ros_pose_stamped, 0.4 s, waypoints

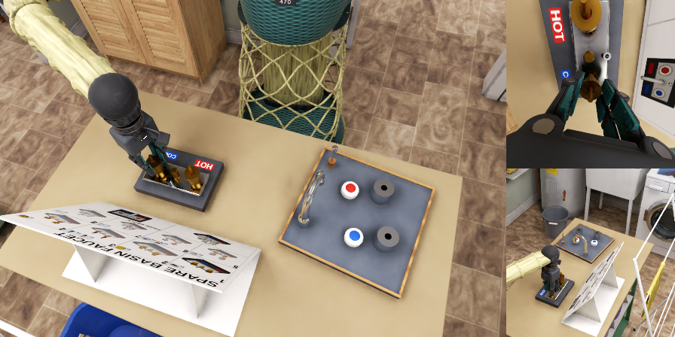R 716 -251 87, 0 0 -100, 87 -49 0, 33. Camera 1110 117 834, -47 -14 -87, -18 98 -7
pose: {position: {x: 0.7158, y: -0.2514, z: 0.0872}, orientation: {x: -0.862, y: -0.507, z: 0.000, w: 0.000}}
gripper: {position: 0.0326}

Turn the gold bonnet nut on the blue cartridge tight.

pose: {position: {x: 0.7164, y: -0.2510, z: 0.0868}, orientation: {x: -0.992, y: -0.129, z: 0.001, w: 0.001}}
gripper: {position: 0.0288}
